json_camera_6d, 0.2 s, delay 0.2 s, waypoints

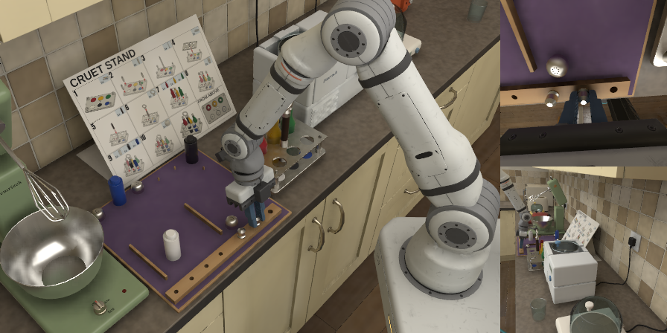R 15 120 1258, 14 80 59, 67 -51 53, 17. Base. Camera 1011, 1 -71 -70
{"arm": {"position": [0.015, 0.120, 1.258], "rotation": [-0.726, -0.322, 0.608, 0.673, -0.511, 0.534], "gripper": 0.017}, "base": [0.000, 0.000, 0.000]}

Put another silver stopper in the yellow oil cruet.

{"arm": {"position": [0.015, 0.071, 1.237], "rotation": [-0.727, -0.326, 0.604, 0.673, -0.512, 0.534], "gripper": 0.010}, "base": [-0.001, 0.000, 0.000]}
